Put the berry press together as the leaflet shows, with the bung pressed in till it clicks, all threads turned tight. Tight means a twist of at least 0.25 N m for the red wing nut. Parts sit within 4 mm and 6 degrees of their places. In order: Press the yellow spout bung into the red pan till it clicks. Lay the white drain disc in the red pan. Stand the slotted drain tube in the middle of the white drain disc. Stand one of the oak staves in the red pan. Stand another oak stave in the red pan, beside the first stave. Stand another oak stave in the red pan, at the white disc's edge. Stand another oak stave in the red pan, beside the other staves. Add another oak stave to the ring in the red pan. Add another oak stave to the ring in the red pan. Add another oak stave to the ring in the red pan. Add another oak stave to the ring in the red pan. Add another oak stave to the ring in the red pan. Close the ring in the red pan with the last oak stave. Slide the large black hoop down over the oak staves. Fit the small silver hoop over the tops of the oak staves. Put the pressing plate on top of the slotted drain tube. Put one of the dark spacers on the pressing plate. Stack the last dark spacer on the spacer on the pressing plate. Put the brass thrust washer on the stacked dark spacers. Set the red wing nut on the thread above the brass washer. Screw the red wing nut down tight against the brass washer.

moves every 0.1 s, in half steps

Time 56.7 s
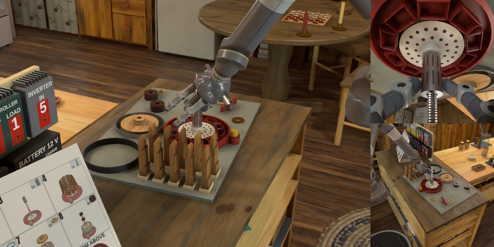C528 R510674606466583544418496444031t500471675i530598675m500525678r470600675e582542533

Rt500493500i500508496m500507500r500507496
Rt500495500i500515491m500507500r500514491
Ri500514491r500515490
Ri500511493r500514490
Ri500511492r500512490
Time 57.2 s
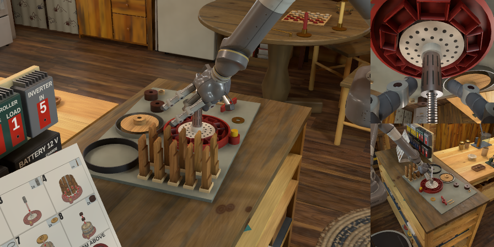C528 R511674606466583544418496444043t500466676i530613667m500532678r470615665e582542533

R505488493i500511491r500509492
R516466481r500506495
R516446463497506497500t500508500i500506495m500492500r500504497
R507436444492516494500t500511500m500489500e561472461
R487446424483528493500t500511500m500489500e545484466
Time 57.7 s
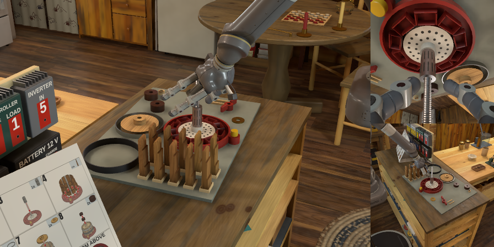C528 R513663598470585543415496448033t500471676i530625657m500527678r470625657e592536528

R469468406475540490500t500502500i500499500m500497500r500499501e512498487
R454482400470550489500t500501500i500499500m500499500r500499500
R438486403464554492500t500502499m500497499r500499501
R421484415462556496500t500508498i500496503m500488496r500495504
R402484439463556500500t500501500i500501500m500499500r500501499
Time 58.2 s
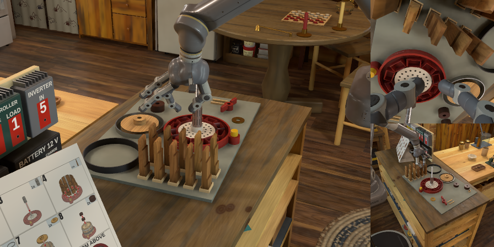C528 R497655570493597523400493499015t500478675i530622658m500516676r470622659e586541527

R394488460463552503500t500505499i500499501m500494498r500498502
R393490474466546506500t500499501i500502498m500504502r500503497
R412504486474536509500t500502500i500499501m500496500r500500501
R451530495485520507500t500507498i500495504m500489497r500494505
R482540497493508504500t500501500i500501500m500499500r500501499
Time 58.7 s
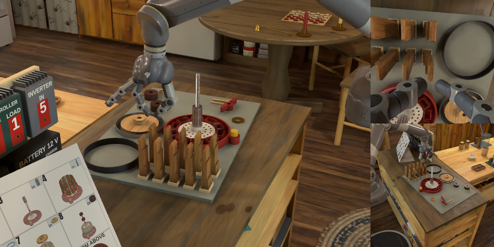C528 R476657565494600503406493532006t500482674i530621660m500511675r470621660e570554537

R496524498t500498501i500502498m500506502
Rm500509503
hold
hold
R500524503i500503497e498510494
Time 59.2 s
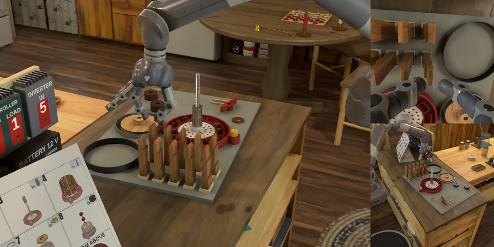C528 R476659564492600502406492533017t500479676i530620661m500519678r470624657e569555537

R501542502i500503497
R500544500i500503497
R500532500t500503500i500505495m500496500
R501518502t500504500
R501508502t500504500m500495500
